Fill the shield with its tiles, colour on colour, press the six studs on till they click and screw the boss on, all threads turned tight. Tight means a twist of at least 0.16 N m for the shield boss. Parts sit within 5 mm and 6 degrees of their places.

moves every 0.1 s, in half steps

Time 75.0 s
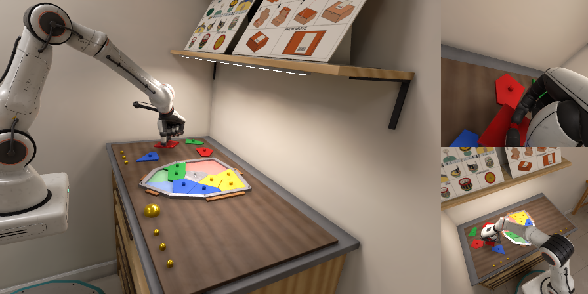C519 R448604543500600504517496598001t524549655i526579656m509563589r486560580l469559573e381489447

R609496442499546497500
R613498443499546497500
R612498445499546497500
R611498442497546496500
R608498443497546496500
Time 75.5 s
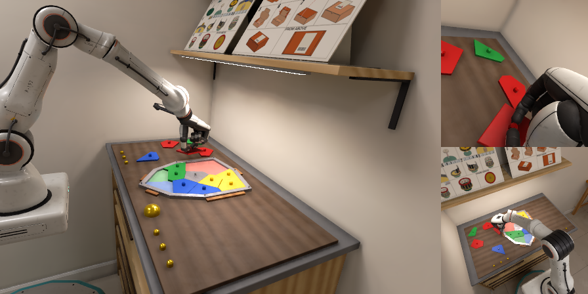C519 R478604528501600504557497582001t524549655i526579656m509564589r486561579l469559572e388491446

R597506451499540497500
R579518460500534496500
R557524469498524495500
R539522477497516496500
R519514490499508497500
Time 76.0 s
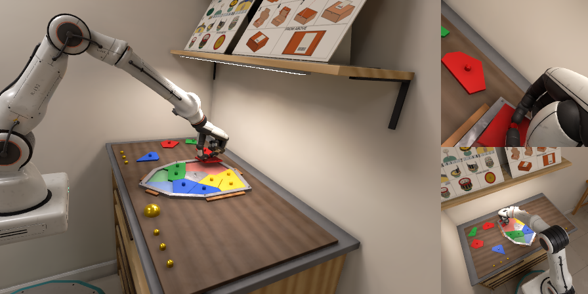C519 R498608518502600503577497563001t524549655i526579656m509564589r486561579l469559572e396495447

hold
hold
R497498501499500497500
hold
hold
